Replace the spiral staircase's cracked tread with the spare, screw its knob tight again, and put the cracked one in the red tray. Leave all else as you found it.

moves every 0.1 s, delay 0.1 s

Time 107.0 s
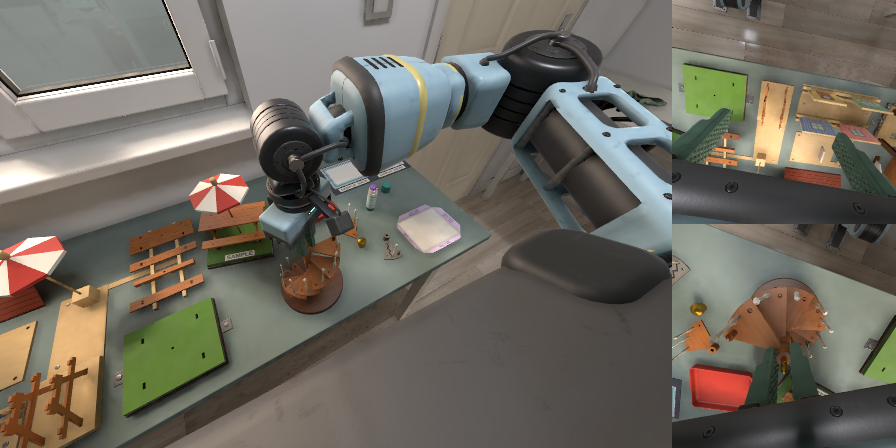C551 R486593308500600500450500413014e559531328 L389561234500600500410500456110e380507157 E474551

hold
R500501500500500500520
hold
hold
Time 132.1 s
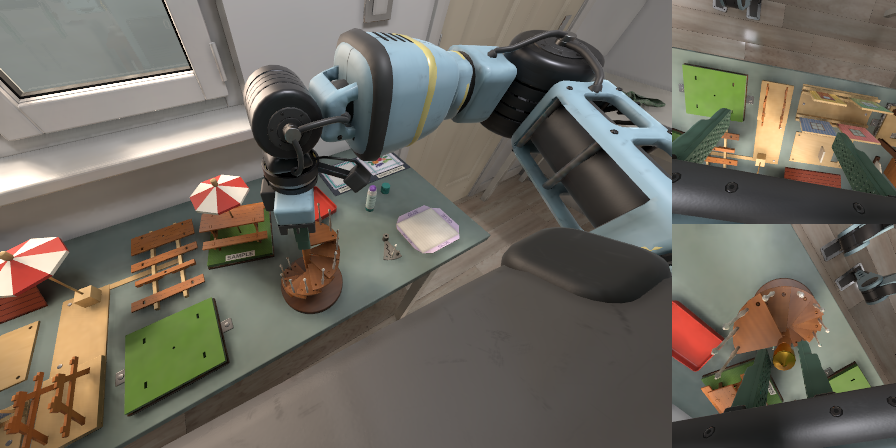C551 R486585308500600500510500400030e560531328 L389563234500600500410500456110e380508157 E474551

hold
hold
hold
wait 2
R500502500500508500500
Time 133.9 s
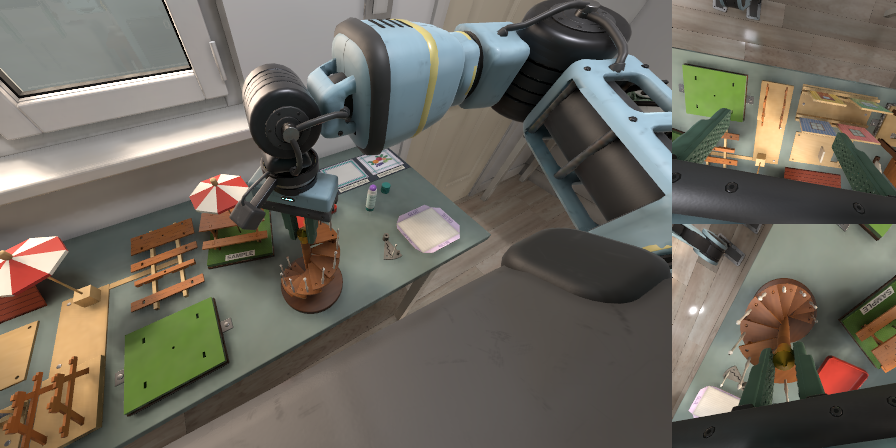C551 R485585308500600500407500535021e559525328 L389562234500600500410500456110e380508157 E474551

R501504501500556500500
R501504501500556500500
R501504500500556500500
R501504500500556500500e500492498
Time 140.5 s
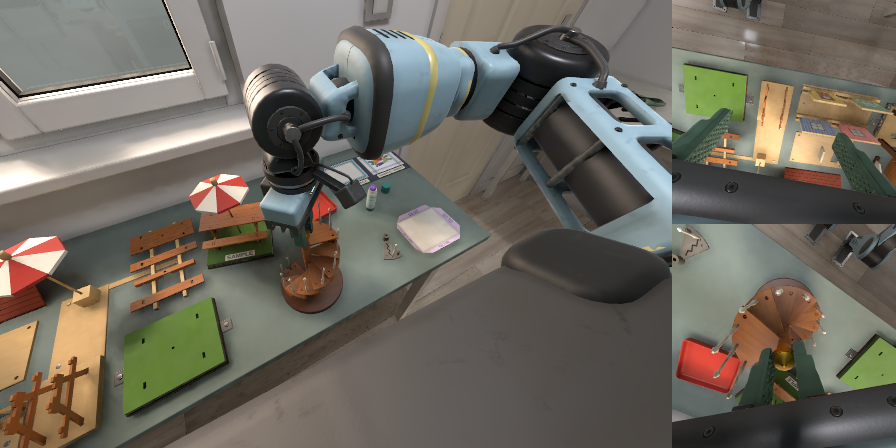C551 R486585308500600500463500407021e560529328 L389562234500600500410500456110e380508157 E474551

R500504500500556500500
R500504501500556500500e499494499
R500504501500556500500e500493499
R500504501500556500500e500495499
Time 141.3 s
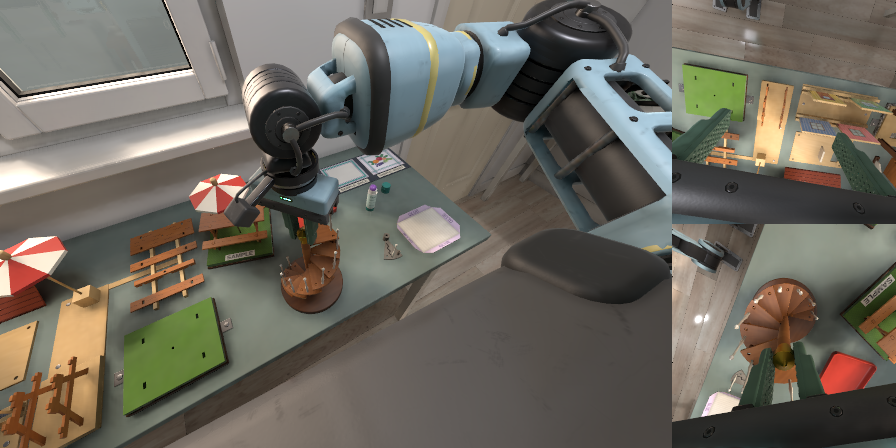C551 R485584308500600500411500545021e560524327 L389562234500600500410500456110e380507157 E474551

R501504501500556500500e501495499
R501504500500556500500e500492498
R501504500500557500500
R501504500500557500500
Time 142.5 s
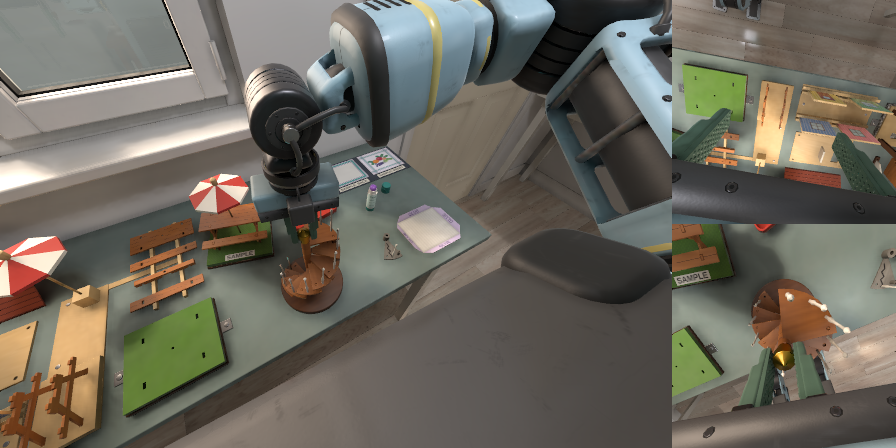C551 R486584308500600501598500517021e559515324 L389562234500600500410500456110e380507157 E474551

R500504499499556500500e497490496
R500504499499554500500
R500504499500544500500
R500504499500533500510
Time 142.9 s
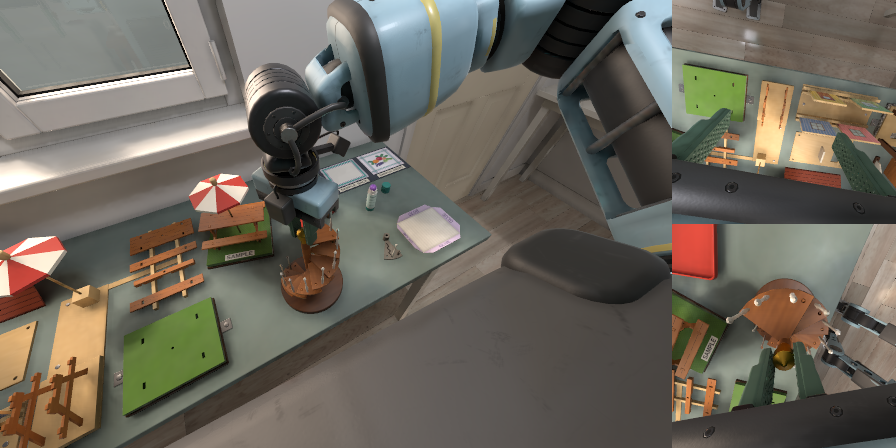C551 R486584308500600500580500440021e558510323 L389561234500600500410500456110e380507157 E474551

R500504499500518500509
hold
hold
R500500500500499500500
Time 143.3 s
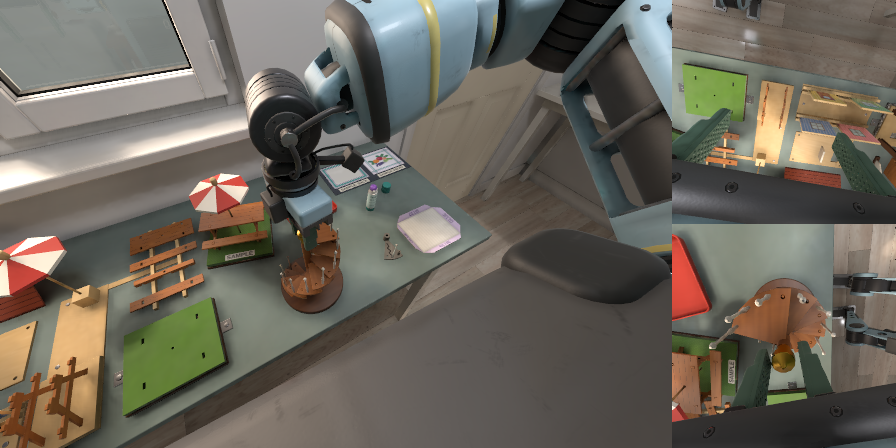C551 R486585308500600500558500419030e558508322 L389561234500600500410500456110e380507157 E474551

R500498500500492500500
R500497500500482500500
R500498500499466500500
R500500500499452500500e503509504
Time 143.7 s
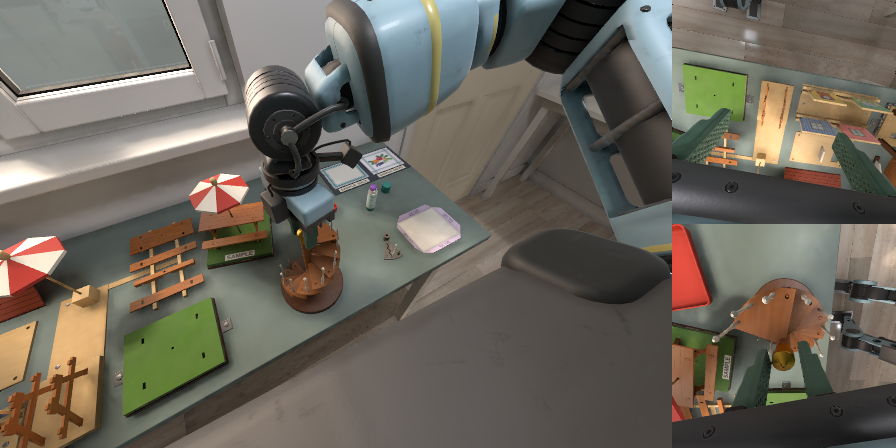C551 R486585308500600501568500427030e558509322 L389561234500600500410500456110e380507157 E474551

R500500501500446500500
R500500500501445500500
R500500500500445500500e500509503
R500500500500445500500
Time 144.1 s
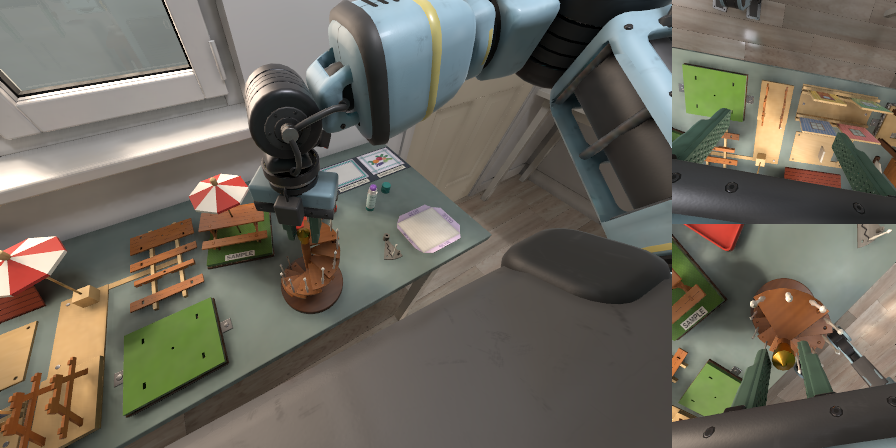C551 R486585308500600500600500495030e559514324 L389562234500600500410500456110e380507157 E474551

R500500500500444500500
R500501500500444500500e500507502
R500500500500445500500
R500500500500444500500
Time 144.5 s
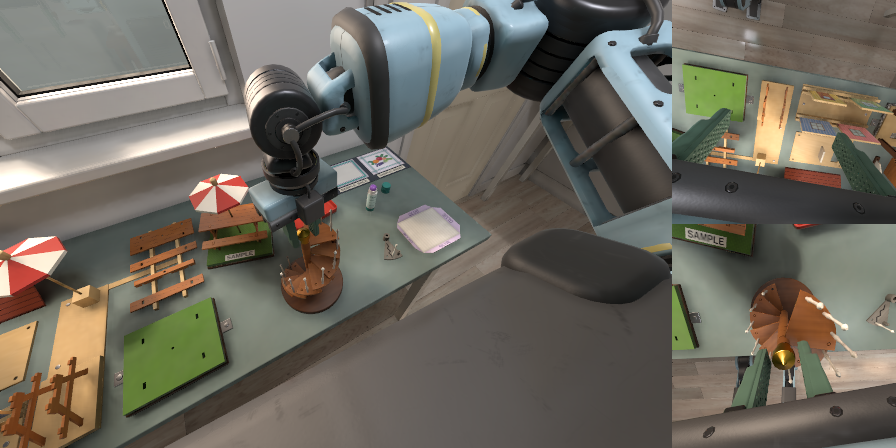C551 R486585308500600500571500570030e559517325 L389562234500600500410500456110e380507157 E474551

R500500500500445500500
R500500500500445500500e501507502
R500500500500445500500
R500500500500445500500
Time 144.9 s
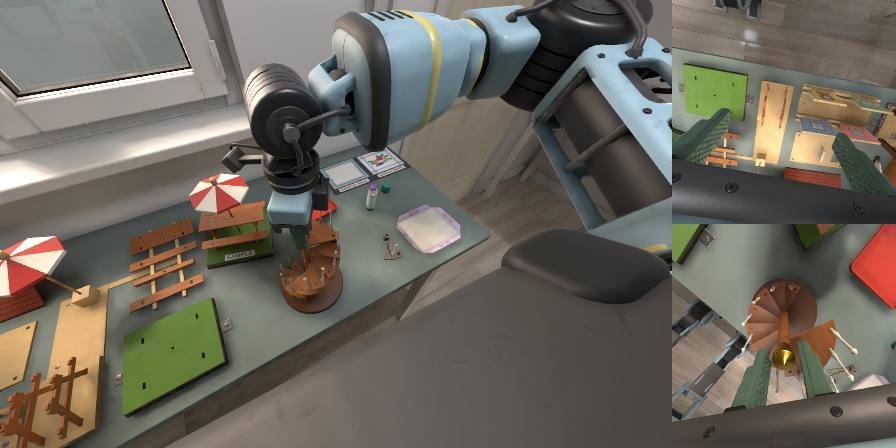C551 R486584308500600500496500600030e560521326 L389561234500600500410500456110e380507157 E474551

R500501500500444500500e499505501
R500500500500444500500
R500500500500445500500
R500501500500445500500
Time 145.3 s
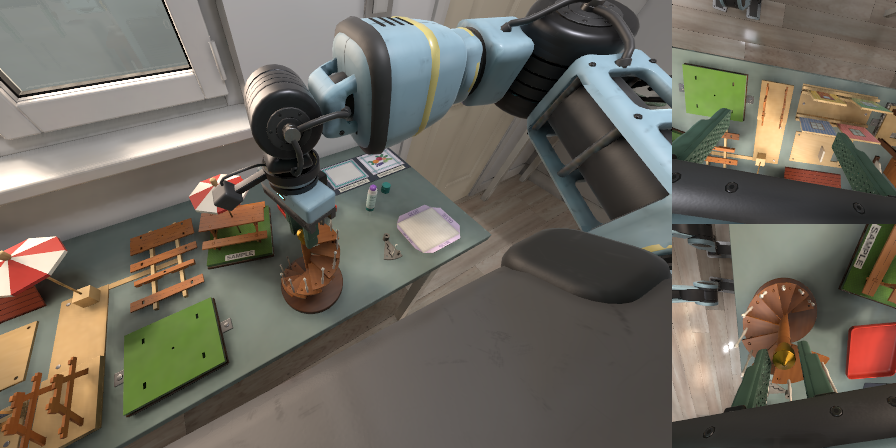C551 R486585308500600500424500564030e560524327 L389562234500600500410500456110e380507157 E474551

R500500500500444500500e499506501
R500500500500445500500
R500499500500444500500
R500500500500444500500e500505501
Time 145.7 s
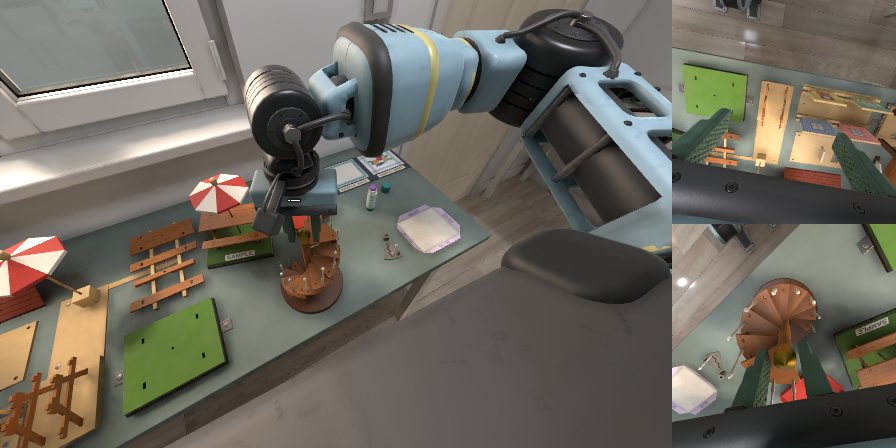C551 R486585308500600500401500487030e560527328 L389562234500600500410500456110e380507157 E474551

R500500500500444500500
R500500500501445500500e498503500
R500500500501445500500
R500500500500446500500
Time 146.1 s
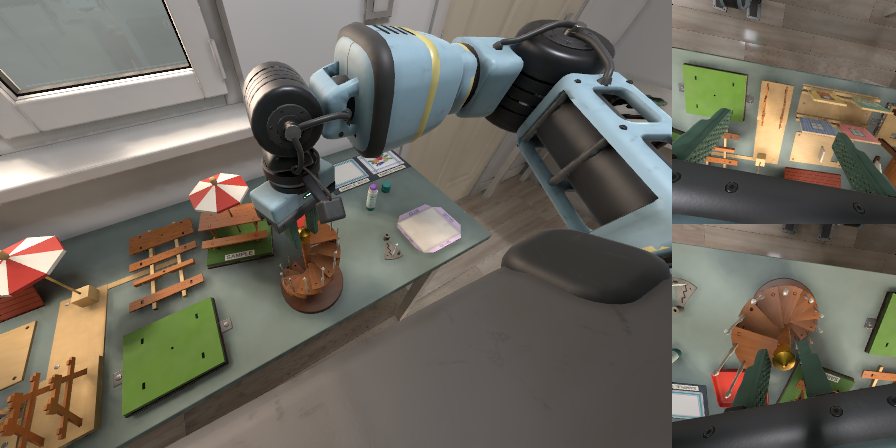C551 R486584308500600500442500418030e560529328 L389561234500600500410500456110e380507157 E474551

R500501500500456499500
R500500500500468500500e500499500
R500500500500482500500
R500500500
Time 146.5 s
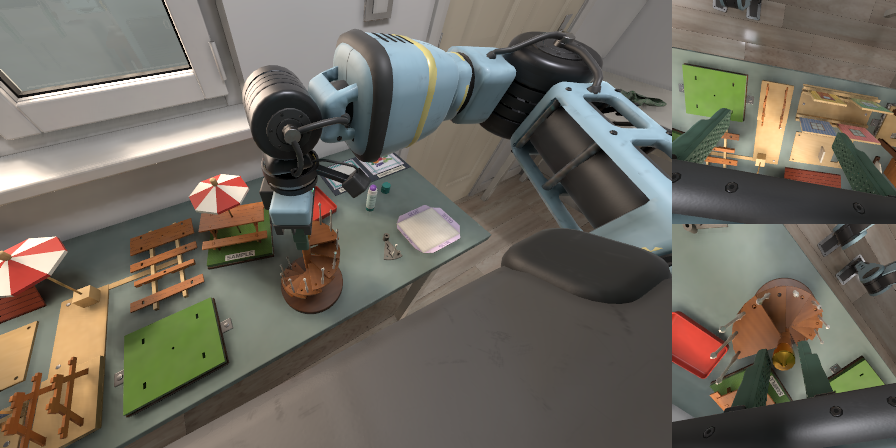C551 R486585308500600500505500400030e560531328 L389562234500600500410500456110e380507157 E474551

hold
R500500500500501500482
hold
R500500500500500500500
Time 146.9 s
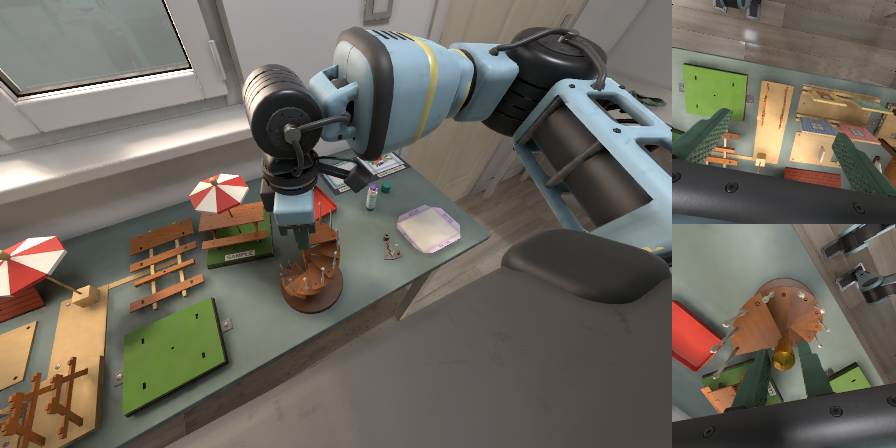C551 R486585308500600500509500400030e560530328 L389561234500600500410500456110e380507157 E474551

hold
hold
hold
R500502500500508500500
R500503500500519500500
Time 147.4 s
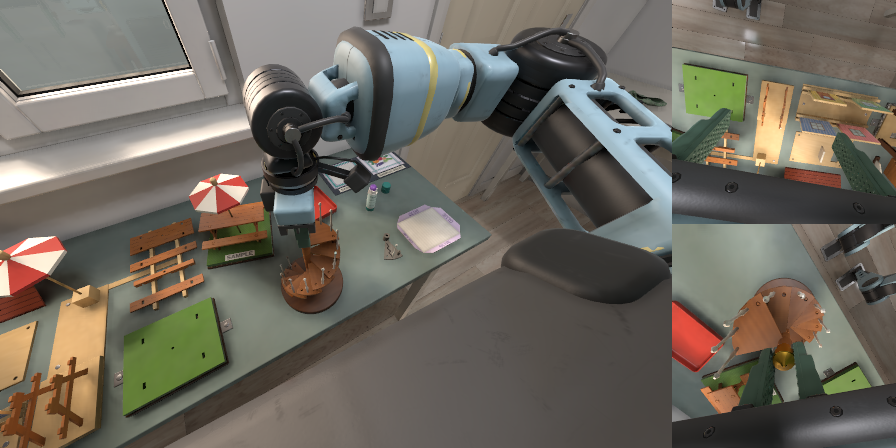C551 R486585308500600500509500400021e560530328 L389562234500600500410500456110e380507157 E474551

R500503500500534500500
R500503500500548500500
R500503500500555500500e499495499
R500503500500556500500
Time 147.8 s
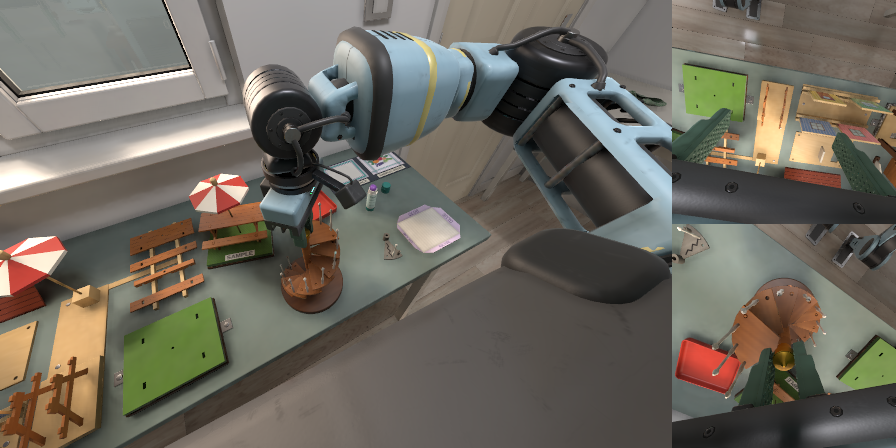C551 R486585308500600500463500407021e560530328 L389562234500600500410500456110e380507157 E474551

R500503500500556500500
R500503500500556500500
R500503500500556500500e500493499
R500503500500556500500
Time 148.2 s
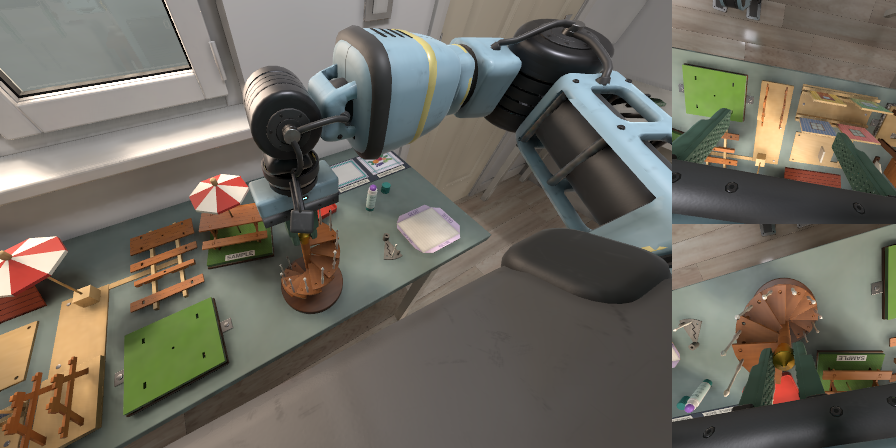C551 R485585308500600500406500465021e560528328 L389562234500600500410500456110e380508157 E474551

R500503500500557500500
R500504500500556500500
R500504500500556500500e500495500
R500504500500556500500e500492498
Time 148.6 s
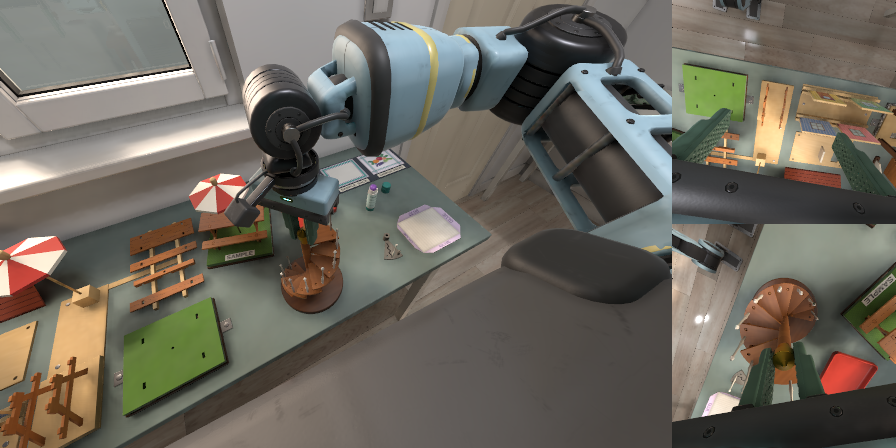C551 R485585308500600500411500545021e560525327 L389561234500600500410500456110e380507157 E474551

R500504500500556500500
R500504500500556500500
R501504500500556500500
R500504500500557500500e499492498
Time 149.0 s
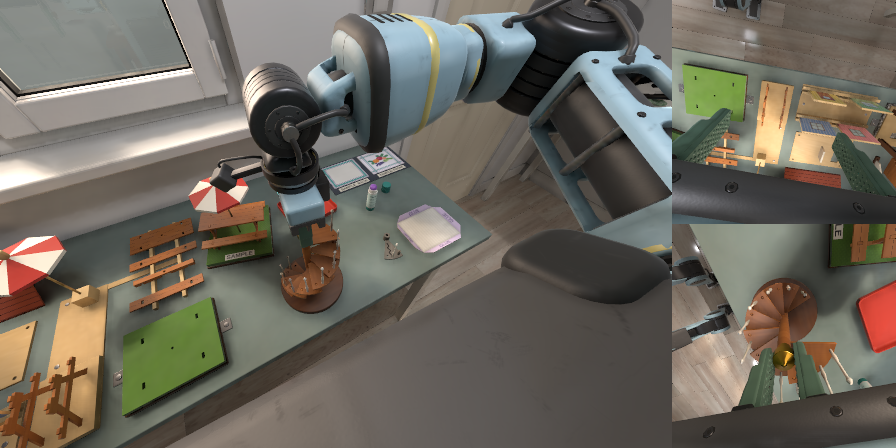C551 R485584308500600500473500596021e560522327 L389561233500600500410500456110e380507157 E474551

R500504500500556500500
R501504500500556500500
R501504500500556500500
R500504500500556500500e500492498
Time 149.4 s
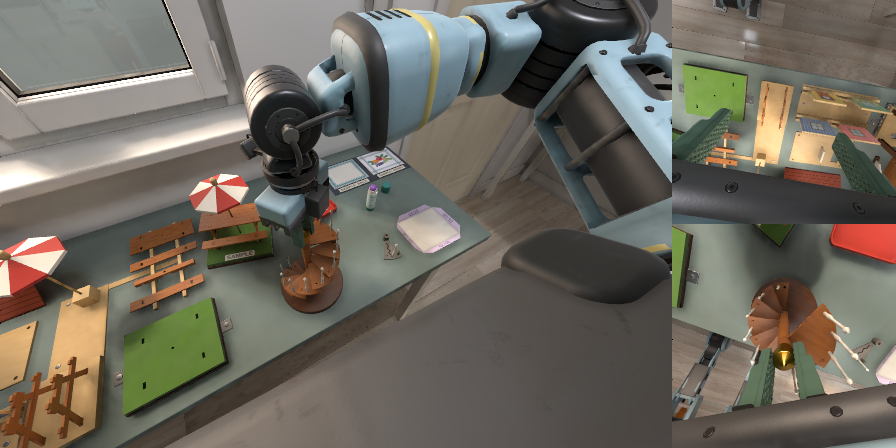C551 R485585308500600500553500585021e560519326 L389562234500600500410500456110e380507157 E474551

R500504500500557500500e498490497
R500504500500554500500
R500504500500541500500
R500504500500527500500
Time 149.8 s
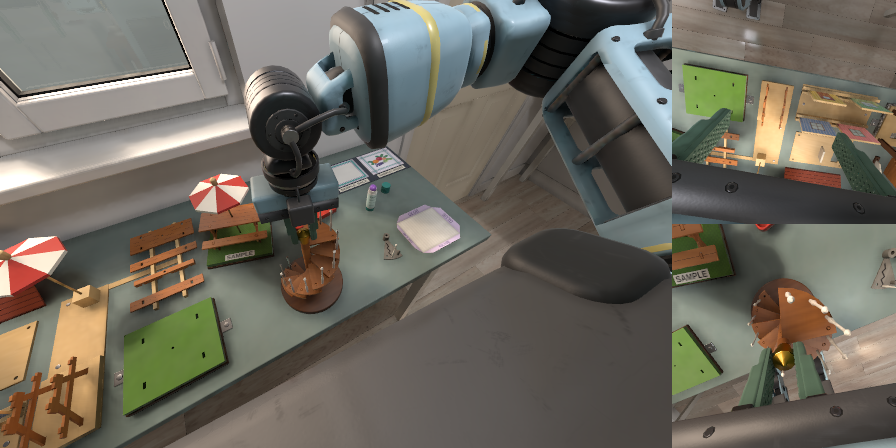C551 R485585308500600500598500519021e559516325 L389562234500600500410500456110e380507157 E474551

R500504500500520500500
R500504500500519500500
R500504500500518500500
R500504500500521500500
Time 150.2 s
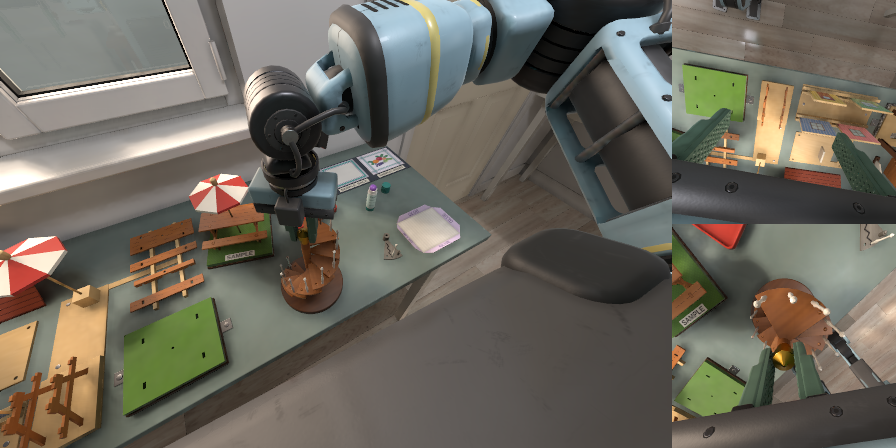C551 R485585308500600500599500484021e559514325 L389562234500600500410500456110e380507157 E474551

R500504500500534500500e499494498
R500504500500546500500e498492497
R500504500500543500500e499492497
R500504500500532500510
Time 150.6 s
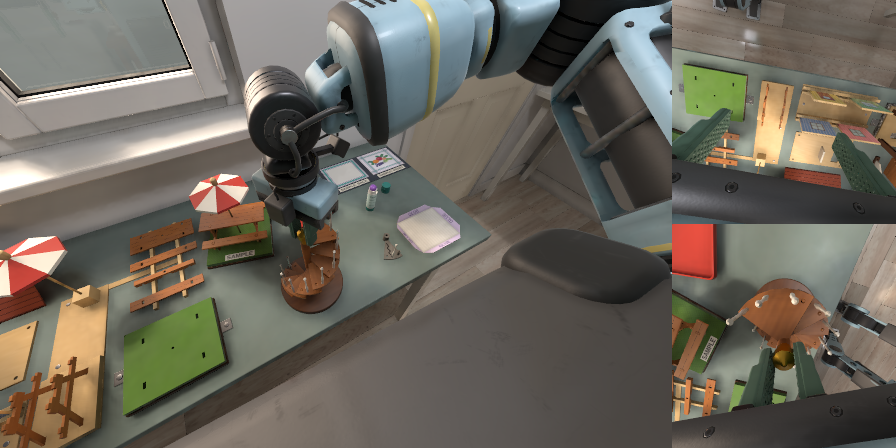C551 R485585308500600500580500440021e558512324 L389562234500600500410500456110e380507157 E474551

R500504500500518500509
R500503500500507501500
hold
R500499500500499500500
